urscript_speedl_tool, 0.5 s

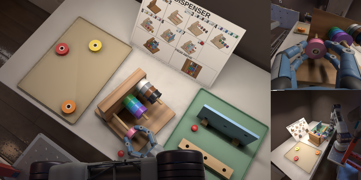R -16 1060 239, -67 13 73, 68 -27 68, 41, tips 19 -29 146, 18 28 146, -18 28 146, -18 -28 146. Base. Camera 1124, -1 93 37, 100 1 0

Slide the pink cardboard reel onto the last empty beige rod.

speedl(in_tool([0.001, 0.000, 0.008, 0.00, 0.00, 0.00]), a=5)
rq_move(200)
set_thumb([0.000, -0.024, 0.006])
set_index([0.000, 0.033, 0.010])
set_middle([0.000, 0.034, 0.010])
set_ring([0.000, -0.034, 0.010])
set_base([0.000, 0.000, 0.000])
